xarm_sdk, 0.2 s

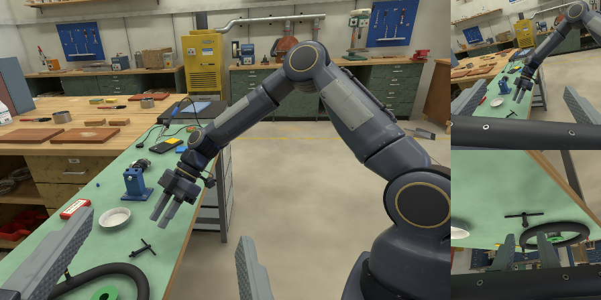R 595 -146 66, 29 67 -68, -92 40 0, 30. L 322 141 350, 45 -89 -7, -86 -41 -32, 110. Camera 220 251 488, 38 -83 -42, -92 -39 -5
right.set_servo_cartesian([594.6, -146.4, 66.5, 179.7, 47.2, -113.9])
right.set_gripper_position(234)
left.set_servo_cartesian([321.8, 141.0, 350.3, -102.4, -71.0, -141.6])
left.set_gripper_position(850)

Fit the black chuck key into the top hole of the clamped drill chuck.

right.set_servo_cartesian([607.4, -120.8, 51.6, 179.7, 47.2, -114.0])
left.set_servo_cartesian([322.1, 141.2, 350.1, -102.3, -71.0, -141.7])
